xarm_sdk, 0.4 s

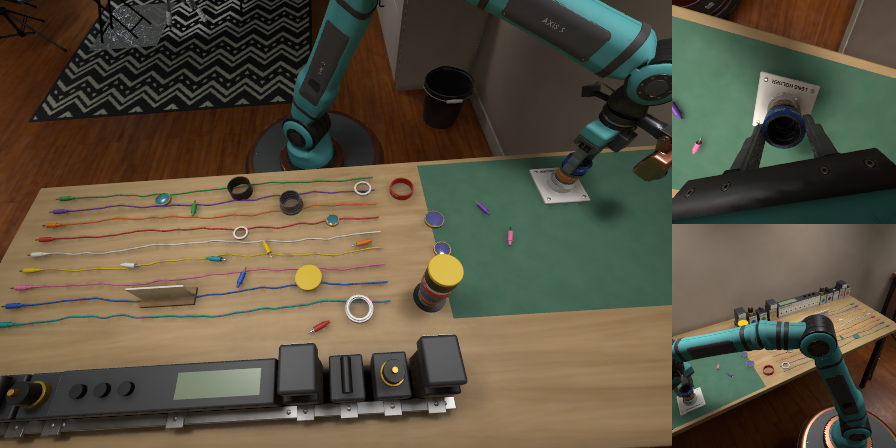R 446 685 850, -1 0 -100, -51 86 0, 52. Base. Camera 961 160 1432, -52 -5 -85, -2 100 -5
arm.set_servo_cartesian([446.3, 685.3, 849.9, -180.0, -0.4, -149.4])
arm.set_gripper_position(404)
base.move(0.0, 0.0, 0.0)

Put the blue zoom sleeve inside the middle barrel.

arm.set_servo_cartesian([446.3, 684.4, 845.4, -179.9, -0.4, -149.4])
arm.set_gripper_position(342)
base.move(-0.1, -0.1, 0.0)
